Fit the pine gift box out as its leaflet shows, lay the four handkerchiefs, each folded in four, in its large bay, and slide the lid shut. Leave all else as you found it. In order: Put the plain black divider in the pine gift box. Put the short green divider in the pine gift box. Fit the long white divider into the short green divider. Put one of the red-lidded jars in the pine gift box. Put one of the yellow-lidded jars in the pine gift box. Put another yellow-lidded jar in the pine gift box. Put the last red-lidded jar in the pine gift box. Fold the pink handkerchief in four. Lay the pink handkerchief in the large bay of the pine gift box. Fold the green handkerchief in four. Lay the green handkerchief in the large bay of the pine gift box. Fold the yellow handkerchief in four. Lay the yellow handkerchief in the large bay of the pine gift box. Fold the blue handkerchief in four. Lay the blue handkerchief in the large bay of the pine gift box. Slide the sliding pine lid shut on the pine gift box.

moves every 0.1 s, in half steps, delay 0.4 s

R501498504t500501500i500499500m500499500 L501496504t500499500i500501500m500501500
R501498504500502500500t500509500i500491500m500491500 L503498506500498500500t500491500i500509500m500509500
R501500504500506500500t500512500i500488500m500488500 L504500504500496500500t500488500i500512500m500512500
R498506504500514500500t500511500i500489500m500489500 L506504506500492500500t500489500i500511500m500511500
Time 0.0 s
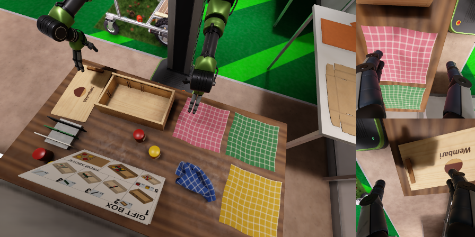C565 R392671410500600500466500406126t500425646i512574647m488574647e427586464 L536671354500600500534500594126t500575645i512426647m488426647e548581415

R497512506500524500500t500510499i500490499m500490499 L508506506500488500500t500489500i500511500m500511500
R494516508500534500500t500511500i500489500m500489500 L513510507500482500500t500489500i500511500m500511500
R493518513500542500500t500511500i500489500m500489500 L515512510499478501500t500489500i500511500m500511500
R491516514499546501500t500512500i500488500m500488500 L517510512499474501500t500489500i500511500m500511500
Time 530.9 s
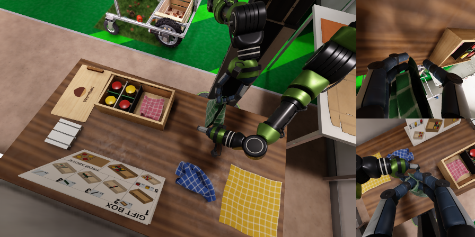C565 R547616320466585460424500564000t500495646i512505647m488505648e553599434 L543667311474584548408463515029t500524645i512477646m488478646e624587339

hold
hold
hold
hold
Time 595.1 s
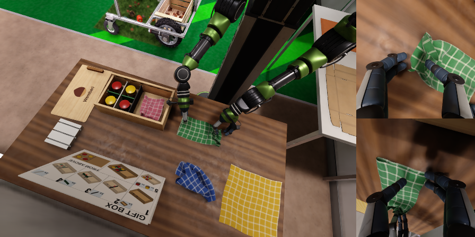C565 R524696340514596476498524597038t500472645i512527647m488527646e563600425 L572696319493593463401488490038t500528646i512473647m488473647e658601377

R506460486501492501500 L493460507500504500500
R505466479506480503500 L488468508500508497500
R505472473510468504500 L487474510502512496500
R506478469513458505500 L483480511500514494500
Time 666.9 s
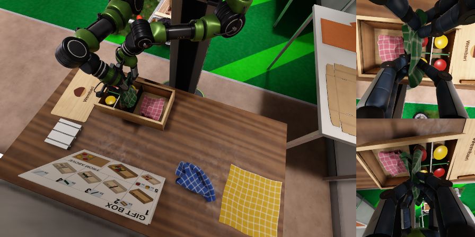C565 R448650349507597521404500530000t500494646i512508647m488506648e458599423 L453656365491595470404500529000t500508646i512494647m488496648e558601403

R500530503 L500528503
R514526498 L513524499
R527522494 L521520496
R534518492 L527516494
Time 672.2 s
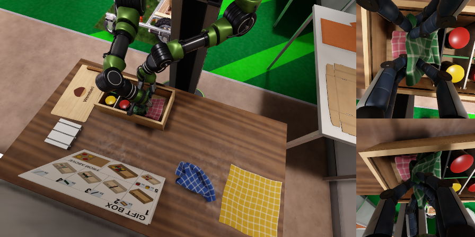C565 R473672342512597520404506529000t500494646i512508647m488506648e462598419 L474676359496595469404505528000t500508646i512494648m488496648e570601407

R511508497 L513506499497500497500
R511508497497500497500 L513506499497500497500
R513508499497500497500 L511506500499500496500
R511510500499500496500 L511506500499500496500
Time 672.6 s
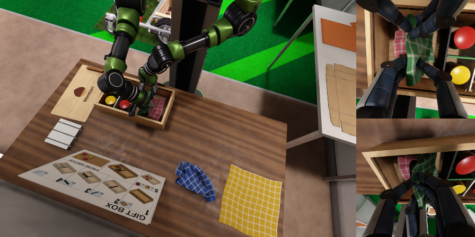C565 R475673342514597520405508529000t500494646i512508647m488506648e462598418 L477677359498595468404508528000t500508646i512494648m488496648e570601407

R511510500499500496500 L511508500499500496500
R511510497499500496500 L511508500
R511510497499500496500 L511508500499500496500
R511508497 L510508499
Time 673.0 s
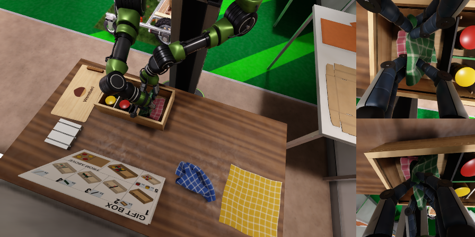C565 R476675341516597519405510528000t500494646i512508647m488506648e462597418 L479678358500595468404510528000t500508646i512494648m488496648e571601407

R510508499497500497500 L510508499499500496500
R510510499497500497500 L508508500
R510510499499500496500 L508508500497500497500
R510510499499500496500 L510508502497500497500
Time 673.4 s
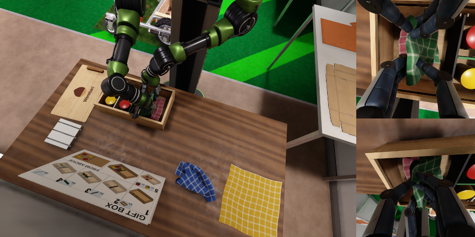C565 R478677341518597519405512528000t500494646i512508647m488506648e462597417 L480680358502594467405512528000t500508646i512494648m488496648e571601408

R510510499499500496500 L510508502499500496500
R510512499 L510508502499500496500
R510512499497500497500 L508508500499500496500
R508512500497500497500t500514494i500490496m500488495 L508508500
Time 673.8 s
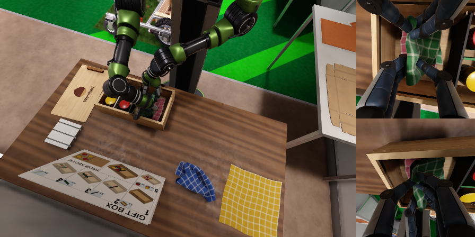C565 R480679340520596518405514528000t500494646i512508647m488506648e462597416 L482681357504594466405514528000t500508646i512494648m488496648e571601407

R508510500499500496500t500516492i500489495m500486494 L508508500499500496500
R508510500499500496500t500517491i500487494m500485493 L508508500
R510510499t500519490i500486494m500483492 L508508500499500496500
R510510499497500497500t500515492i500489495m500487494 L508508500
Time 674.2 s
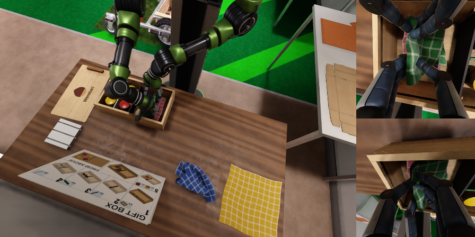C565 R481681340522596517405516528000t500494646i512508647m488506648e462596415 L483683357506594466405516527000t500508646i512494648m488496648e571601407

R510512499497500497500m500486494 L508508500497500497500
R510512499499500496500t500517491i500487494m500485493 L508508500
R508510500t500519490i500486494m500483492 L507508502499500496500
R506506500t500521488i500485492m500482491 L507506502
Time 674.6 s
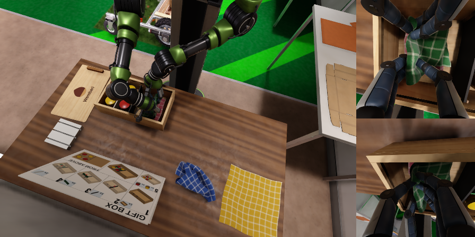C565 R483683340524596517406518528000t500494646i512508647m488506648e462596413 L485684357508593465406518527000t500508646i512494648m488496648e570601407

R504504502499500499500
hold
Ri500485493
hold
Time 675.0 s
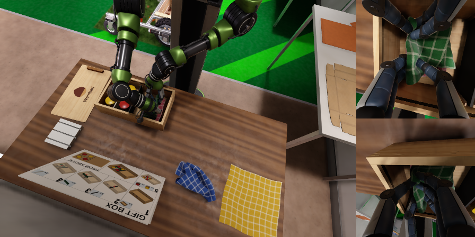C565 R484684339526595516406520528000t500494646i512508647m488506648e462596412 L486686356510593465406520527000t500508646i512494648m488496648e570601407

hold
hold
hold
hold
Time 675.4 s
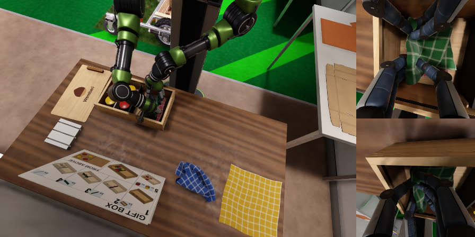C565 R484685339526595516406521527000t500494646i512508647m488506648e462595412 L486686356511593465406521527000t500508646i512494648m488496648e570601407

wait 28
Rt500520489 Lt500478488i500517491
Rt500513492i500490495m500489494 Lt500485492i500511494m500511494
Rt500500497i500500498m500500497 Lt500500497i500498497m500497497
Rt500491499i500507500m500508499 Lt500510499i500490499m500488499
Rt500490501i500508501m500510500 Lt500513500i500488500m500486499
Rt500490501i500507501m500510501 Lt500512501i500489501m500487500
Rt500495501m500505501 Lt500505500i500495500m500494500
Rt500499500i500501500m500501500 Lt500501500i500499500m500499500
hold
hold
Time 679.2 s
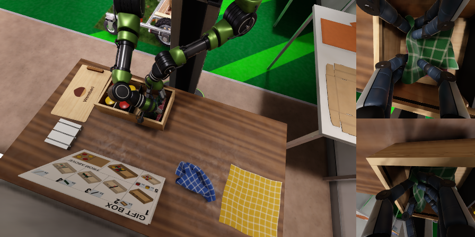C565 R484685339526595516406521527007t500488645i512512646m488511646e462595412 L486686356511593465406521527011t500515645i512486646m488487646e570601407

hold
hold
R501498501
R501496501 L501496501
R501494501501500501500 L501494501500502503500
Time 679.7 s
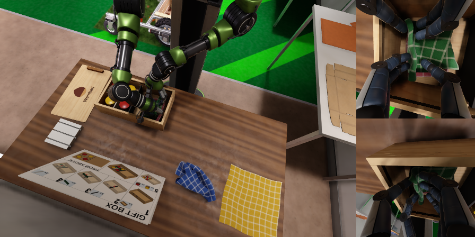C565 R484685339526595516406521527015t500484645i512515647m488515647e462595412 L486686356511593465406521527021t500520645i512482647m488482646e570601407

R501490501 L503488500
R501486501501500504500 L504486502501502504500
R501484501501502504500 L503484500501500504500
R501484501501500504500 L504484502501500504500
R501484501501500504500 L503484500501500504500
R501484501501500504500 L503484500
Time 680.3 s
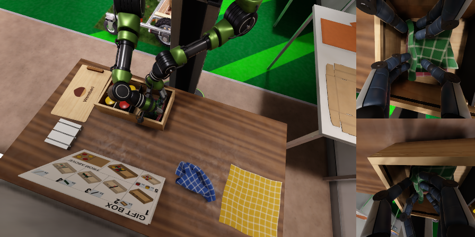C565 R484684339525595516406520528015t500484645i512515647m488515647e462595412 L487685356509593465406520528021t500520645i512482647m488482646e571601408

R501484501501500504500 L503484500500500503500
R501486501501500504500 L501484501501500504500
R501486501 L501484501
R501486501501500504500 L501484501501500504500
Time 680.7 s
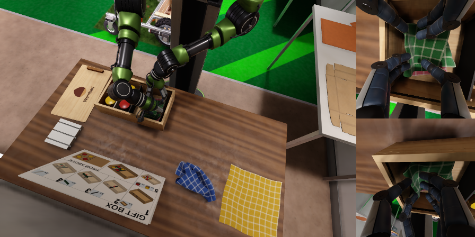C565 R484682339523596517406518528015t500484645i512515647m488515647e463596413 L487683356507594466406517528021t500520645i512482647m488482646e573601408

R501484501 L503484500
R501484501501500504500 L501484501501500504500
R501484501501502504500 L501484501501500504500
R501484501501500504500 L501484501501500504500
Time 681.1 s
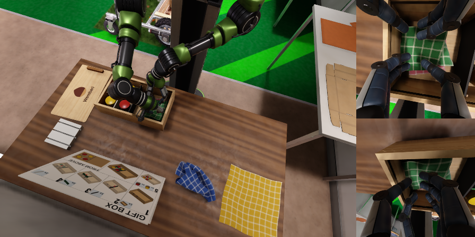C565 R484679339521596518405515528015t500484645i512515647m488515647e463596414 L487680356505594466405515528021t500520645i512482647m488482646e574601409

R500486503501500504500 L501484501501500504500
R500486503500500506500 L501484501501500504500
R500486503500500506500 L499484501500500506500
R501484501501500504500 L500484503500500506500
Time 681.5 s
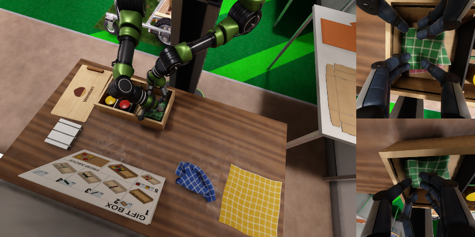C565 R485677339519597518405513529015t500484645i512515647m488515647e464597415 L487678356503594467405513528021t500520645i512482647m488482646e575601410

R501484501503500506500 L500484503501500504500
R501484501503500506500 L500484503501500504500
R500484500 L499484501501500504500
R499486501501500504500 L500486503501500504500
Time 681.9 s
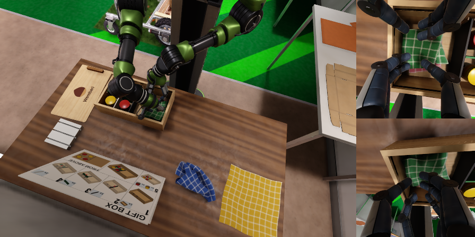C565 R484675339516597519405510529015t500484645i512515647m488515647e464597416 L487675356500595468405510529021t500520645i512482647m488482646e577601411

R499486501501500504500 L499484501503500506500
R500486503500500506500 L499484501
R500486503500500506500 L499484501500500506500
R500486503501500504500 L500484503500500506500
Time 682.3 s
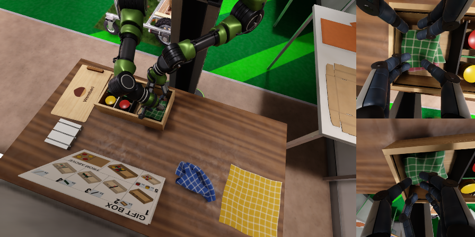C565 R484672339513597520404507529015t500484645i512515647m488515647e465597417 L487673356498595468404507529021t500520645i512482647m488482646e578601412

R500484503501500504500 L500484503500500506500
R500484503503500506500 L500484503501500504500
R500484503 L500484503501500504500
R501486501501500504500 L500486503501500504500
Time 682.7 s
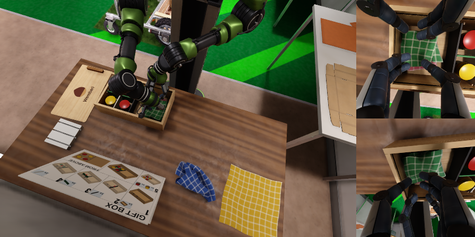C565 R484670339510597520404504529015t500484645i512515647m488515647e465597417 L487670356495595469404504529021t500520645i512482647m488482646e579601412

R501490501 L499488501501500504500
R500494503500500503500 L500492500
R500496503
hold
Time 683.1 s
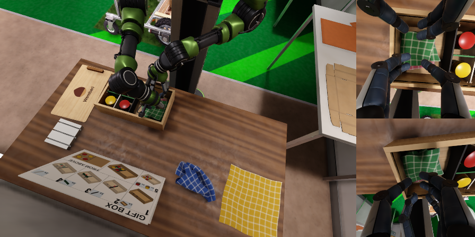C565 R484668339508597521404501529015t500484645i512515647m488515647e465597417 L486668356492595470404501529021t500520645i512482647m488482646e580601413

L500498503
hold
hold
hold
